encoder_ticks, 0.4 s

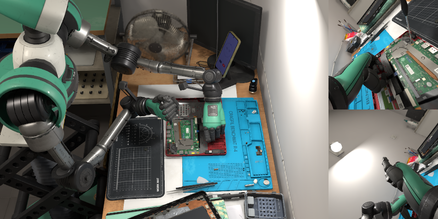R joints 20 6 -60 96 80 88 0, 471 -10 218, 91 17 37, 12 -98 16, 0, tips 54 100 77, 23 46 56, 5 45 53, -13 42 46, -29 41 43. L joints 54 4 -34 57 60 -81 -69, 555 -10 10, 0 1 -100, 6 100 1, 1, tips 18 -35 106, 18 -59 108, 7 -43 74, -10 -40 65, -21 -39 59. Torso joints 226. Base. Camera 439 -1183 1246, -2 73 -68, 100 -3 -6
2270,2119,1362,3145,2957,3051,2043,0,54,100,77,23,46,56,5,45,53,-13,42,46,-29,41,43,2657,2089,1660,2696,2726,1123,1268,1,18,-35,106,18,-59,108,7,-43,74,-10,-40,65,-21,-39,59,226,0,0,2048

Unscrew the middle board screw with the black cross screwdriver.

2263,2213,1341,3227,2996,2941,2103,0,55,100,77,23,48,55,5,47,52,-13,44,46,-29,42,43,2657,2086,1657,2684,2722,1128,1264,3,18,-35,106,17,-63,111,6,-44,75,-10,-40,66,-21,-38,59,226,0,0,2048
